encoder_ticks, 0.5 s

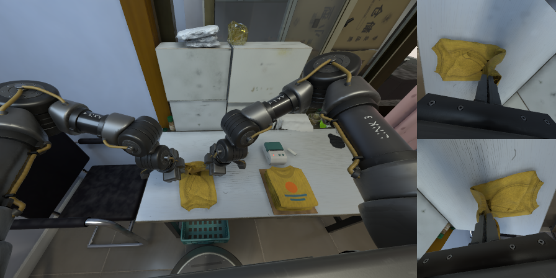R joints 103 14 -116 125 -53 -26 108, 464 -40 143, 34 29 -90, -94 10 -32, 4. L joints 97 19 -108 127 -65 -27 108, 459 75 138, 34 -24 -91, 94 10 32, 2. Torso joints 701. Base. Camera 131 -7 649, 70 -7 -71, -9 -100 0
3218,2205,731,3466,1447,1750,3273,4,3151,2266,822,3499,1309,1737,3274,2,701,0,0,2048

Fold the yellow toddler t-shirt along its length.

3196,2114,671,3551,1394,1603,3440,6,3125,2173,757,3583,1239,1598,3472,0,701,0,0,2048
